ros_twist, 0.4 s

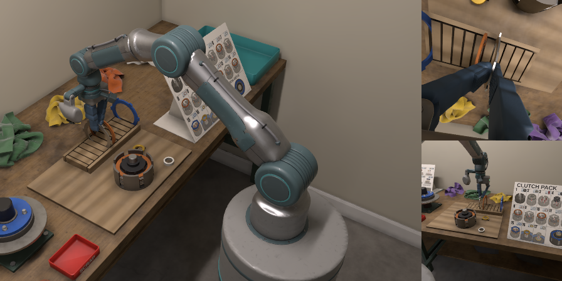R 700 146 114, 0 1 -100, -27 96 1, 2. Base. Camera -407 745 1108, 52 -55 -65, -69 -72 5

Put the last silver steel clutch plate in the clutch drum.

twist: {linear: {x: -0.001, y: -0.001, z: 0.003}, angular: {x: 0.00, y: 0.00, z: 0.00}}
gripper: {position: 0.000}
cmd_vel: {linear: {x: 0.000, y: 0.000}, angular: {z: 0.000}}
